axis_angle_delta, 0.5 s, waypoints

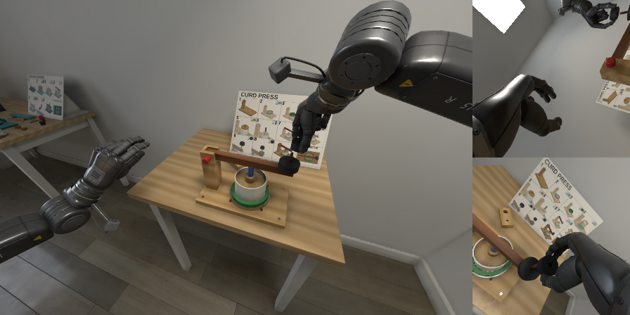R 522 -144 248, -1 0 -100, 100 -10 -1, 34, tips 15 21 124, 24 71 125, 6 71 125, -10 43 56, -22 42 51. L 548 294 203, 94 -33 1, 19 51 -84, 38, tips 14 -20 124, 24 -73 125, 6 -73 125, -10 -40 66, -22 -39 60. Base. Head 2 26. Camera 175 5 451, 81 3 -59, 4 -100 -1

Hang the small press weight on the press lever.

right position: 0.0 1.6 0.1; rotation: 0.72 -0.45 -0.54 0.2; gripper: 1.9; thumb: 0.1 1.6 -0.4; index: -0.1 -0.8 -0.1; middle: 0.0 -0.6 -0.2; ring: 0.0 0.0 0.0; little: 0.1 -0.1 0.0
left position: 0.0 0.0 0.0; rotation: 0.95 0.03 -0.32 0.1; gripper: 3.8; thumb: 0.0 0.1 0.0; index: 0.0 -0.1 0.0; middle: 0.0 0.0 0.0; ring: 0.0 0.0 0.0; little: 0.1 0.0 0.0
base: 0.0 0.0 0.0
